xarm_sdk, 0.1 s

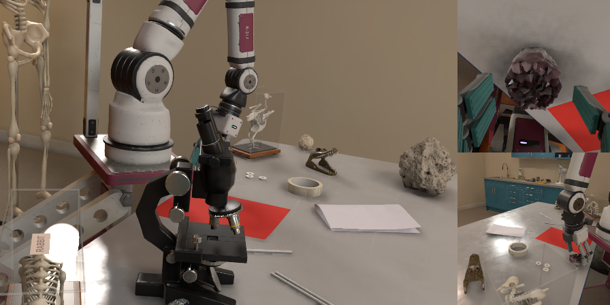R 494 47 44, -36 -9 -93, 23 -97 0, 81. Camera -160 -1308 496, 45 85 -26, 89 -44 9
arm.set_servo_cartesian([493.9, 46.7, 43.8, -180.0, 21.9, 13.5])
arm.set_gripper_position(571)

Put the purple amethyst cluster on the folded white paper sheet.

arm.set_servo_cartesian([494.7, 46.0, 32.3, -179.9, 22.0, 13.3])
arm.set_gripper_position(287)
